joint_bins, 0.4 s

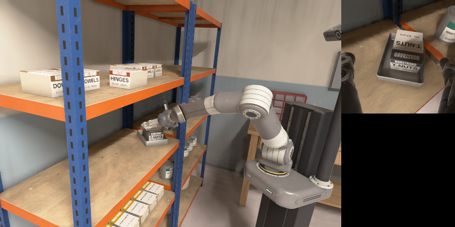R joints -26 47 -81 117 35 5 106, 480 -501 156, 15 -86 -48, -99 -17 -1, 152, tips 0 -93 176, 30 118 162, 0 91 178, -30 125 156. Torso joints 732. Camera 903 673 592, -38 -88 -29, -92 38 6

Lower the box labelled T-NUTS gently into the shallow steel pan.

106 123 116 147 128 127 127 255 128 128 128 128 128 128 128 128 128 128 128 128 128
